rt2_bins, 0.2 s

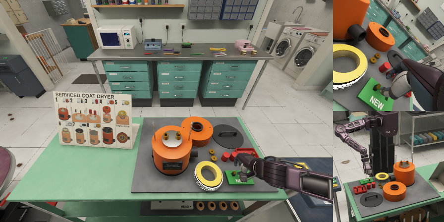R 373 -334 88, 1 0 -100, 100 -8 1, 13, tips 13 21 104, 13 58 105, 5 37 62, -8 34 56, -18 33 50. Base. Camera 134 -10 651, 75 -6 -66, -8 -100 0

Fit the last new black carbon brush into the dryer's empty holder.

0 127 128 112 128 130 130 214 128 128 128 128 128 128 128 128 128 128 128 128 128 128 128 128 128 128
